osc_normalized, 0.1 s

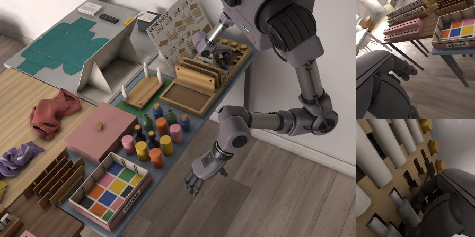R -95 -462 40, -22 50 -84, -83 -55 -11, 12, tips 15 27 124, 22 66 125, 5 43 74, -11 40 66, -27 38 59. L 333 301 322, -6 7 -100, -99 13 7, 96, tips 15 12 123, 26 -105 124, 5 -106 125, -16 -106 122, -40 -102 103. Base. Camera 564 931 1377, -17 -65 -75, -93 35 -9

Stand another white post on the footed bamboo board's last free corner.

[0.000, 0.000, 0.000, 0.000, 0.000, 0.000, 1.00, 0.000, 0.007, 0.000, 0.000, -0.017, 0.000, 0.000, 0.000, 0.000, 0.000, 0.000, 0.000, 0.000, 0.000, 0.000, 0.000, 0.000, 0.000, 0.000, 0.000, 0.000, -1.00, 0.000, 0.000, 0.000, 0.000, 0.000, 0.000, 0.000, 0.000, 0.000, 0.000, 0.000, 0.000, 0.000, 0.000, 0.000, 0.000, 0.000, 0.000]
